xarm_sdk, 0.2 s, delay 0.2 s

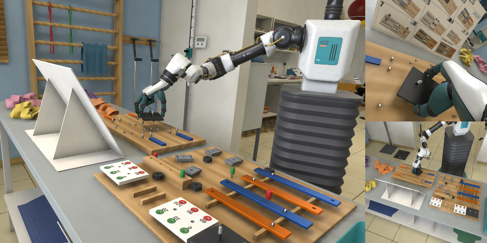R 430 -618 84, -1 0 -100, 61 -79 0, 75, tips 14 4 125, 23 96 127, 7 94 125, -10 43 56, -22 42 51. Base. Camera 1349 -155 315, -91 -33 -24, -36 93 7
arm.set_servo_cartesian([430.0, -618.5, 84.2, -179.9, 0.3, 37.9])
arm.set_gripper_position(668)
arm.move_thumb(14.3, 4.5, 124.6)
arm.move_index(23.1, 95.6, 127.3)
arm.move_middle(6.6, 94.3, 125.1)
arm.move_ring(-10.3, 42.9, 56.0)
arm.move_little(-22.0, 41.6, 50.9)
base.move(0.0, 0.0, 0.0)

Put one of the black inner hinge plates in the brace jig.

arm.set_servo_cartesian([459.5, -665.0, 84.2, -179.7, 0.4, 53.1])
arm.set_gripper_position(539)
arm.move_thumb(14.3, 21.5, 124.3)
arm.move_index(23.0, 93.7, 128.2)
arm.move_middle(6.5, 82.6, 124.7)
arm.move_ring(-10.6, 42.5, 55.6)
arm.move_little(-21.6, 41.6, 50.8)
base.move(0.3, 0.1, 0.0)
